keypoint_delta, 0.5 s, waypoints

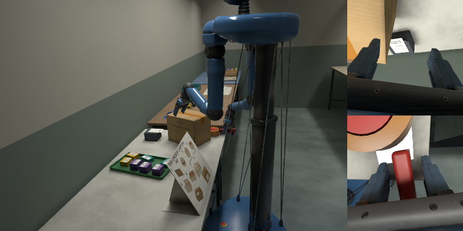R 366 830 2063, -34 94 4, 11 0 99, 50. L 2 569 1841, -34 88 33, -69 0 -72, 75. Base. Camera 850, -2 30 95, 100 7 0

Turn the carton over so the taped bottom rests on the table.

R502498498 L500500500 B500500500
